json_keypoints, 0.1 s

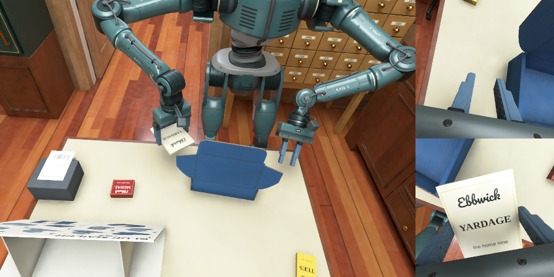R 409 -293 142, 1 0 -100, 59 -80 0, 94. L 478 88 118, 62 -17 -77, -14 -98 10, 30. Base. Camera 1026 -233 809, -67 6 -74, 0 100 8
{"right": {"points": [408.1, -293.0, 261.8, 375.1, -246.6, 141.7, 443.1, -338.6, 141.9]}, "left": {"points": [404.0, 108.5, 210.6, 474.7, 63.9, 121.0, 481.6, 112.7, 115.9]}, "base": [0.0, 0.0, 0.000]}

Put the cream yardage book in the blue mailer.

{"right": {"points": [415.5, -237.1, 261.1, 374.8, -200.9, 141.1, 457.5, -271.4, 141.0]}, "left": {"points": [404.0, 108.7, 210.7, 474.6, 64.0, 121.1, 481.6, 112.8, 115.9]}, "base": [-0.1, 0.0, 0.000]}
